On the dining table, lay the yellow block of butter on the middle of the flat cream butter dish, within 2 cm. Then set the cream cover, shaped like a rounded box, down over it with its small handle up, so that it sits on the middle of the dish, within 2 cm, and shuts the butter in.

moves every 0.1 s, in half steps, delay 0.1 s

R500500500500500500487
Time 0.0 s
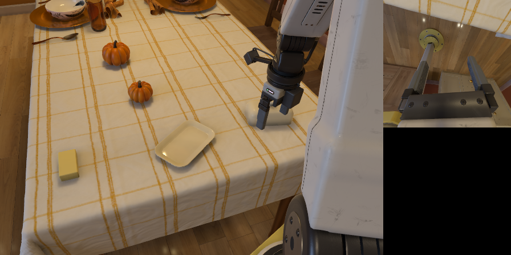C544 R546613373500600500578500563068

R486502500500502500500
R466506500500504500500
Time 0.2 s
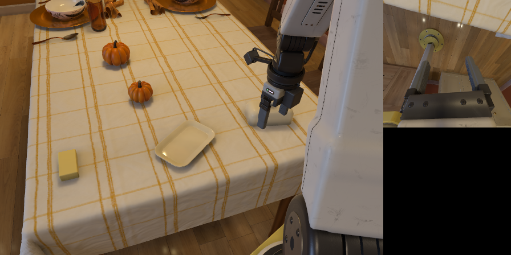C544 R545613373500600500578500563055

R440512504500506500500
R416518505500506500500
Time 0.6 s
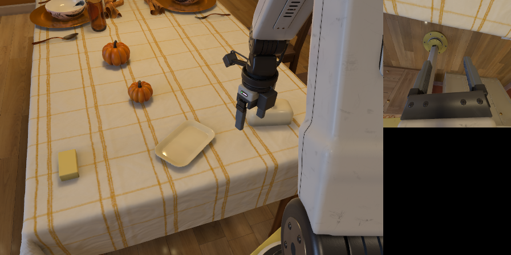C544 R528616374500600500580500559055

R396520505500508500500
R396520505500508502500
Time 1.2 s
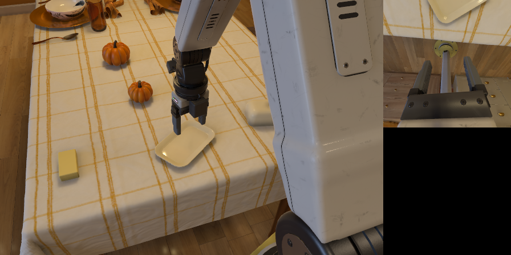C544 R492623376500600500586499551055

R396518505500508502500
R398520505500508500500
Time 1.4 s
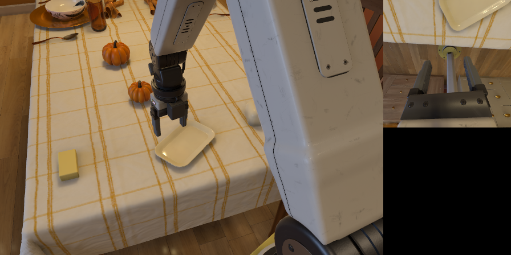C544 R481625376500600500587500548055

R398520505500508500500
R396520505500508500500
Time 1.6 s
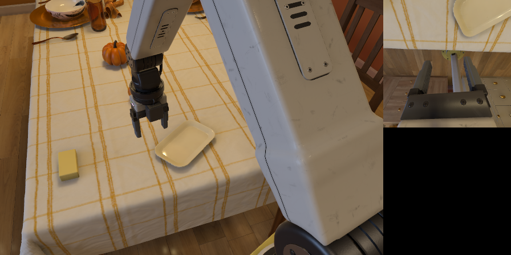C544 R473627377501600500589499546055

R396520505500508502500
R396520505500506502500
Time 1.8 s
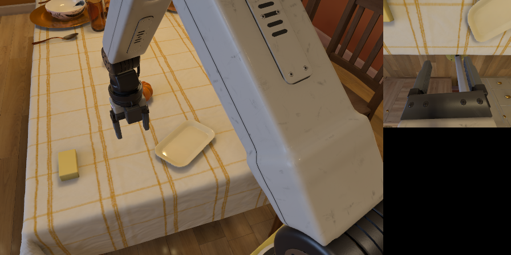C544 R462629377500600500590500544055

R396522505500506500500
R398524505500508500500
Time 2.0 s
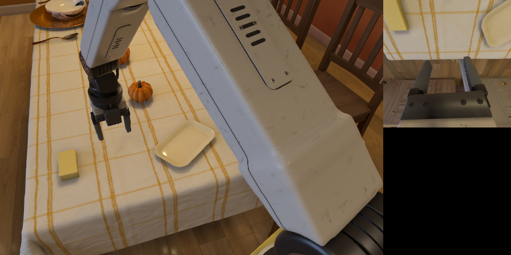C544 R448632378501600500591499541055

R400526505500508502500
R400530505500508502500
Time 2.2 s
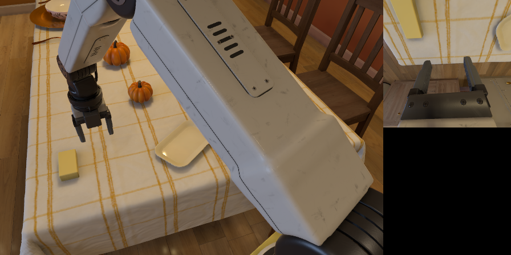C544 R440634378500600500592500539055

R402540505500508500500
R410550504500508500500
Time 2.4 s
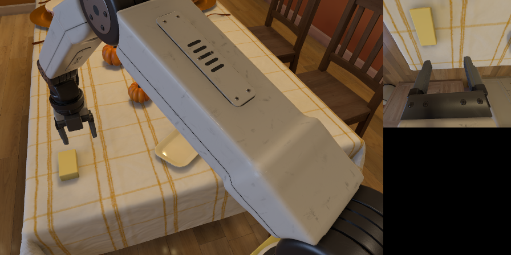C544 R429638379500600500593500536055

R432556503500506502500
R462558503500506502500
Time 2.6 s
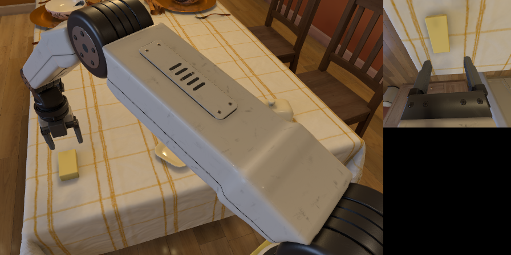C544 R422644379500600500594500534055

R484542502
R496520502
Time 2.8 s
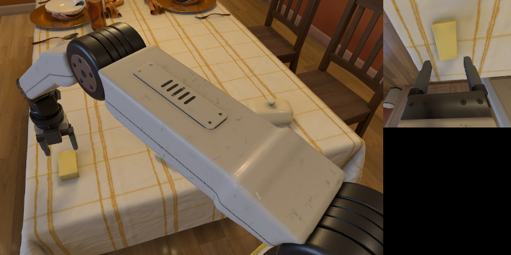C544 R420649379500600500595500532055

hold
R500500500
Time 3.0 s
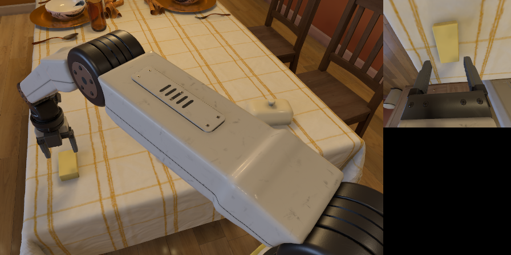C544 R420650379500600500595500532055

hold
R500510502
R501526504
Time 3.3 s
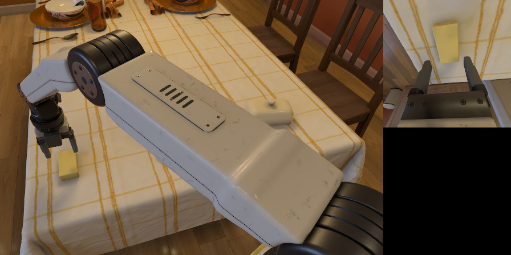C544 R419650379500600500595500532055

R501542506
R501548506
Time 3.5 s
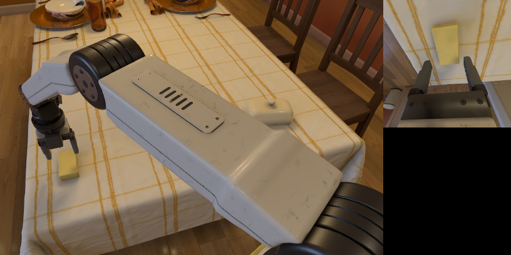C544 R419653380500600500595500532055

R501546504
R500536502500500500492
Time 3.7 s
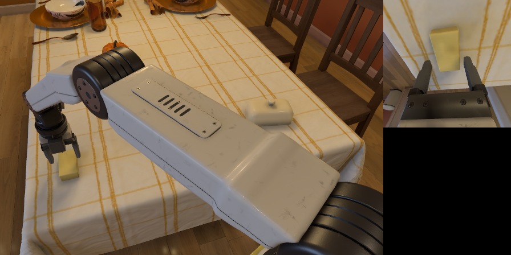C544 R420659380500600500595500532055

R500526500
R500520500
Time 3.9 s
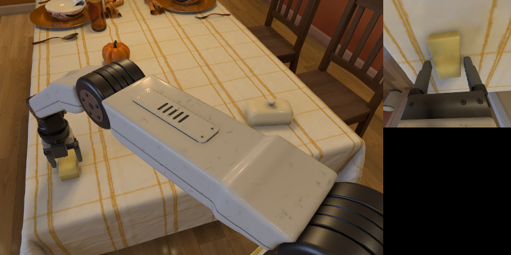C544 R420662380500600500595500532048

R500512500
hold
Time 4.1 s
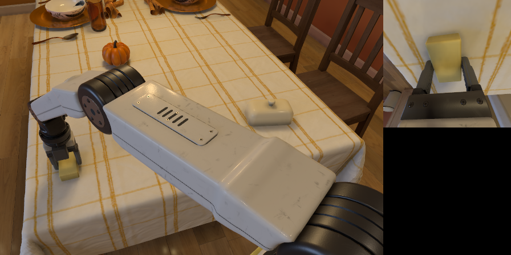C544 R420664380500600500595500532047

hold
hold
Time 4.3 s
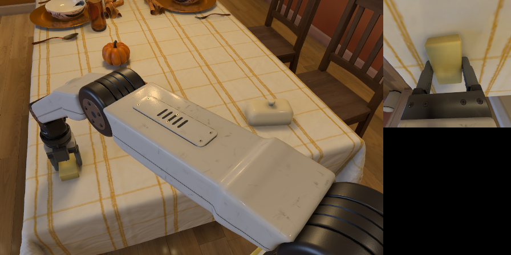C544 R420664380500600500595500532047

hold
hold
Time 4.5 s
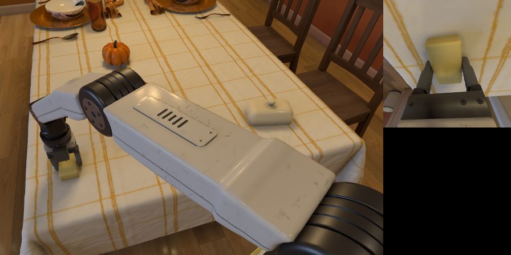C544 R420664380500600500595500532047

hold
hold
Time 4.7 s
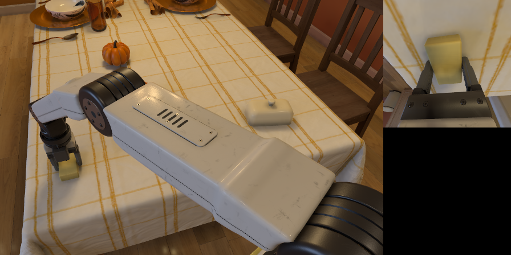C544 R420664380500600500595500532047

R500500500500500500497
hold
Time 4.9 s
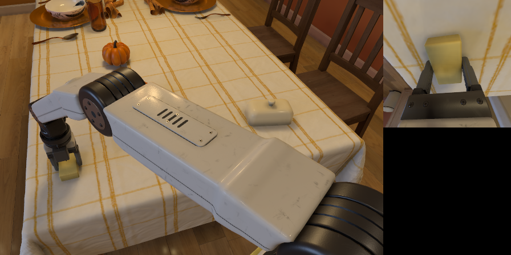C544 R420664380500600500595500532047

hold
hold
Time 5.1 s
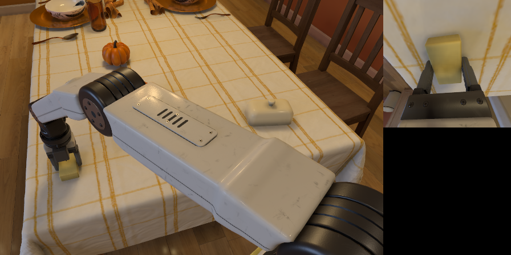C544 R420664380500600500595500532045

R500500500500500500497
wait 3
R500476500
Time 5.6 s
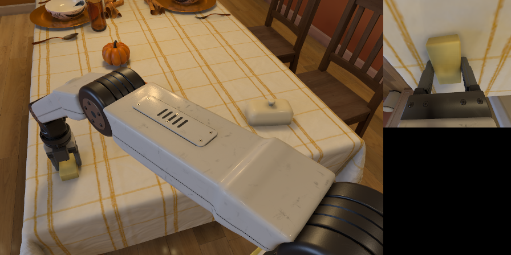C544 R420664380500600500595500532044

R506452503500502500500
R530432510500512500500
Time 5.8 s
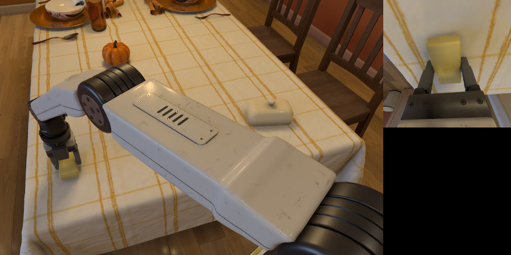C544 R420659380500600500595500532044

R561432516500524500500
R586450525500532500500
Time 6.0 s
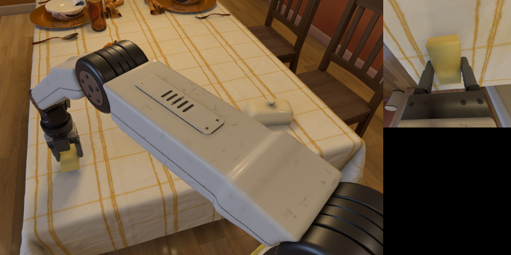C544 R426652382500600500597500524044

R603476529500536500500
R609492530500538500500
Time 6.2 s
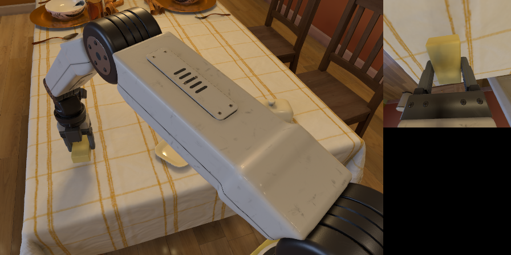C544 R437649385500600500599500511044

R609496530500540500500
R609498530500540498500
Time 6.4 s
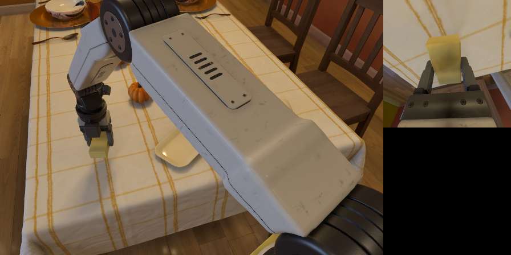C544 R448649388499600500600501496044

R609498530500540498500
R607498531500538500500
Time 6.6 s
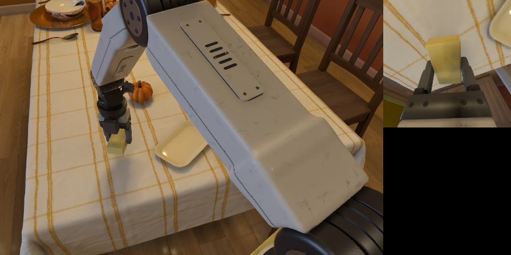C544 R460649392500600500598500482044

R607498531500538500500
R609498530500538500500
